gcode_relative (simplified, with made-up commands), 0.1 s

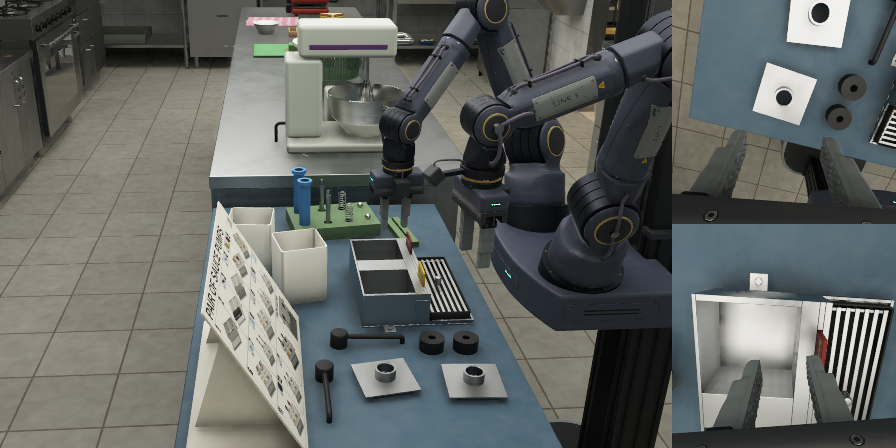R 403 -77 137, 1 -3 -100, -99 -15 0, 35. L 340 352 270, 0 0 -100, 18 -98 0, 58. Base. Camera 668 1473 820, -8 -91 -40, -100 8 1

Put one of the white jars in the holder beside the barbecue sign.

T1 G91 G1 X16.8 Y-3.9 Z3.0 A-0.6 B-0.2 C4.1 S48.2
